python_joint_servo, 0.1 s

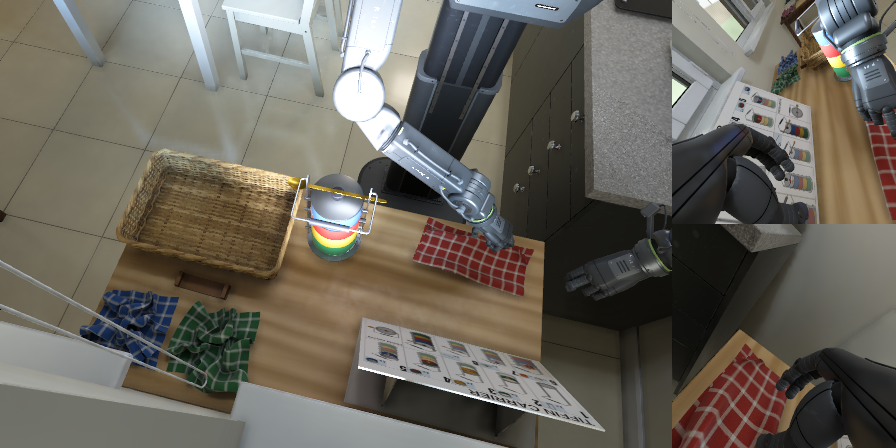R joints 41 9 -94 73 51 -31 -10, 356 123 118, 0 0 -100, 14 99 0, 44, tips 13 11 105, 20 68 105, 5 68 105, -8 34 55, -18 33 50. L joints 100 52 -147 95 -21 15 95, 478 260 269, 0 1 -100, -47 88 0, 30, tips 13 -18 104, 20 -60 105, 5 -60 105, -8 -34 55, -18 -33 50. Torso joints 926. Base. Camera 842 -171 1069, -42 -5 -91, -22 97 4
right.servo_j([0.715, 0.150, -1.647, 1.283, 0.883, -0.548, -0.183])
right.gripper.move(0.044)
right.move_thumb(0.013, 0.011, 0.105)
right.move_index(0.020, 0.068, 0.105)
right.move_middle(0.005, 0.068, 0.105)
right.move_ring(-0.008, 0.034, 0.055)
right.move_little(-0.018, 0.033, 0.050)
left.servo_j([1.747, 0.916, -2.565, 1.660, -0.365, 0.266, 1.661])
left.gripper.move(0.030)
left.move_thumb(0.013, -0.018, 0.104)
left.move_index(0.020, -0.060, 0.105)
left.move_middle(0.005, -0.060, 0.105)
left.move_ring(-0.008, -0.034, 0.055)
left.move_little(-0.018, -0.033, 0.050)
torso.move(0.926)
base.move(0.000, 0.000, 0.000)

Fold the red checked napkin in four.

right.servo_j([0.712, 0.142, -1.650, 1.264, 0.892, -0.537, -0.194])
right.move_ring(-0.008, 0.034, 0.056)
left.servo_j([1.732, 0.915, -2.554, 1.651, -0.367, 0.267, 1.659])
left.move_middle(0.005, -0.061, 0.105)
left.move_little(-0.018, -0.033, 0.051)
torso.move(0.902)
